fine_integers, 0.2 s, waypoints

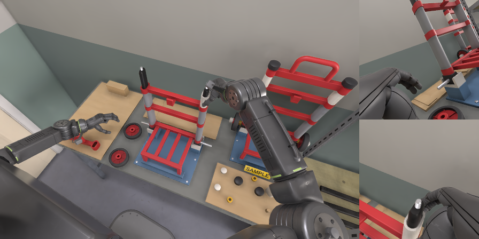R 582 -103 401, -10 49 -87, 98 20 -1, 54, tips 12 6 105, 20 73 106, 5 72 106, -9 35 49, -19 34 45. L 445 289 116, 40 -49 -77, -80 23 -56, 60, tips 13 -3 104, 19 -75 105, 5 -76 105, -8 -34 55, -18 -33 50. Base. Camera 162 -223 890, 50 27 -83, 47 -88 0
58238,-10260,40057,-17088,-20880,-4509,5357,1241,616,10459,1965,7286,10561,497,7180,10552,-882,3500,4920,-1861,3405,4477,44497,28899,11573,-16082,24118,-10377,6017,1270,-272,10440,1950,-7547,10508,522,-7553,10472,-807,-3430,5548,-1792,-3292,4986,0,0,0

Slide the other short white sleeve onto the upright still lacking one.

58345,-10585,40187,-17089,-20883,-4510,5429,1243,570,10459,1971,7311,10566,493,7281,10550,-890,3374,5324,-1804,3347,4739,44505,28918,11555,-16076,24116,-10372,6066,1225,-200,10440,1948,-7564,10507,520,-7569,10474,-808,-3432,5560,-1769,-3298,4932,25,19,1
